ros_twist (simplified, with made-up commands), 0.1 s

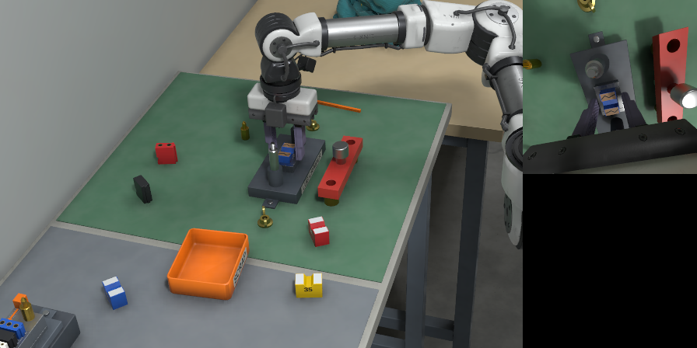R 703 -148 49, -1 0 -100, -100 -7 1, 40. Base. Camera 167 994 932, 37 -71 -59, -91 -40 -8

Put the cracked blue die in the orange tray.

twist: {linear: {x: 0.000, y: 0.000, z: 0.000}, angular: {x: 0.00, y: 0.00, z: 0.00}}
gripper: {position: 0.000}
cmd_vel: {linear: {x: 0.000, y: 0.000}, angular: {z: 0.00}}
